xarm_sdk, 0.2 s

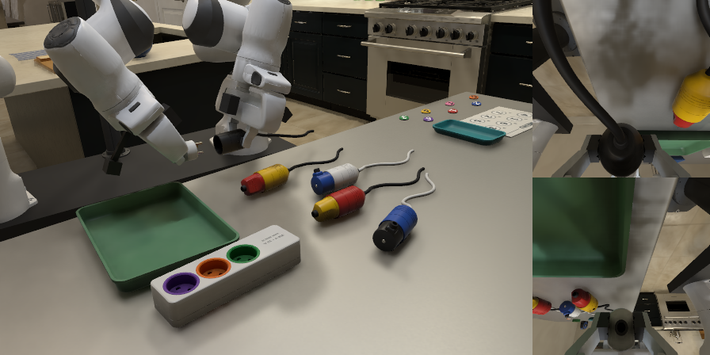R 535 -32 82, -2 52 -85, -100 -4 0, 23. L 522 114 78, 1 -37 -93, 100 3 0, 40. Camera 1352 -289 400, -80 44 -41, 51 86 -6
right.set_servo_cartesian([534.9, -32.0, 82.5, 179.8, 31.3, -88.0])
right.set_gripper_position(245)
left.set_servo_cartesian([521.8, 114.5, 78.1, -179.8, 21.9, 91.9])
left.set_gripper_position(430)

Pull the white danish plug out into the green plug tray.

right.set_servo_cartesian([554.0, -57.5, 85.7, 179.9, 28.8, -88.4])
right.set_gripper_position(0)
left.set_servo_cartesian([521.8, 114.5, 66.1, -179.8, 21.9, 91.9])
left.set_gripper_position(324)
